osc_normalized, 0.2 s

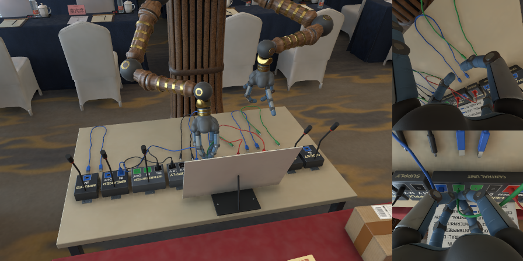R 798 -131 83, 44 -2 -90, 64 71 30, 6, tips 0 -11 177, 13 0 177, 1 14 178, -13 -1 178. L 532 200 164, 0 0 -100, -17 98 0, 23, tips 0 21 163, 144 0 160, 0 -21 163, -140 0 163. Base. Camera 1771 -372 965, -79 16 -60, 19 98 0

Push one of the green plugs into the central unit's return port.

[-0.003, 0.005, -0.051, 0.000, 0.000, 0.000, 1.00, 0.000, 0.029, -0.023, -0.038, 0.000, -0.038, 0.000, -0.038, -0.038, 0.038, 0.000, -0.038, 0.000, 0.000, 0.000, 0.000, 0.000, 0.000, 0.76, 0.000, 0.000, 0.000, 0.000, 0.000, 0.000, 0.000, 0.000, 0.000, 0.000, 0.000, 0.000, 0.000, 0.000, 0.000]
